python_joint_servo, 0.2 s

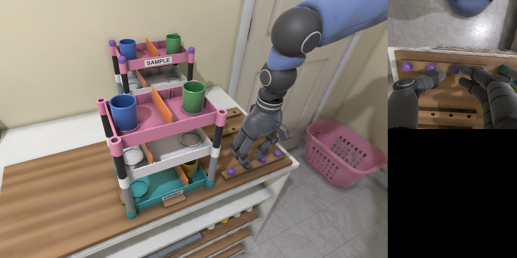R joints 127 59 -133 133 -70 6 89, 547 -361 79, 0 -1 -100, 36 93 -1, 27, tips 0 -26 177, 15 24 178, -15 24 178. Torso joints 599. Base. Camera 383 116 577, 48 -58 -66, -74 -67 6
arm.servo_j([2.214, 1.025, -2.330, 2.318, -1.230, 0.103, 1.559])
arm.gripper.move(0.027)
arm.move_thumb(0.000, -0.026, 0.177)
arm.move_index(0.015, 0.024, 0.178)
arm.move_middle(-0.015, 0.024, 0.178)
torso.move(0.599)
base.move(0.000, 0.000, 0.000)

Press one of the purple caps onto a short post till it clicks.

arm.servo_j([2.212, 1.023, -2.330, 2.315, -1.229, 0.103, 1.557])
arm.gripper.move(0.028)
arm.move_index(0.015, 0.025, 0.178)
arm.move_middle(-0.015, 0.025, 0.178)
